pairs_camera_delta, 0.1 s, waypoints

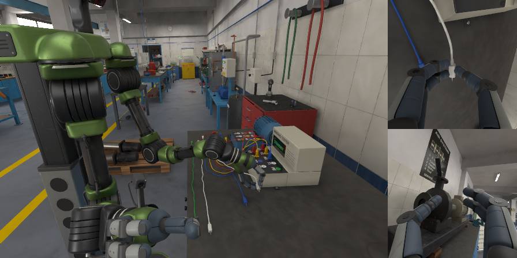R -30 120 228, 45 -32 -83, -89 -7 -45, 40, tips 0 -29 145, 12 28 147, -12 28 146. L 256 224 821, 53 80 27, 81 -39 -43, 7, tips 0 12 144, 12 -13 146, -12 -12 146. Base. Camera 1531, -3 -94 -35

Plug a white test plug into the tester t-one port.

R: position x=+1 y=+0 z=+0 rotation rx=+0.0 ry=-0.3 rz=+0.0 grip=+1 thumb thumb_x=+0 thumb_y=+0 thumb_z=+0 index index_x=+0 index_y=+0 index_z=+0 middle middle_x=+0 middle_y=+0 middle_z=+0 | L: position x=+15 y=-53 z=+11 rotation rx=+9.7 ry=+8.9 rz=-20.3 grip=-7 thumb thumb_x=+0 thumb_y=-18 thumb_z=-9 index index_x=+0 index_y=+16 index_z=-7 middle middle_x=+0 middle_y=+16 middle_z=-7 | base forward=+0 left=-1 turn_left=+0.0
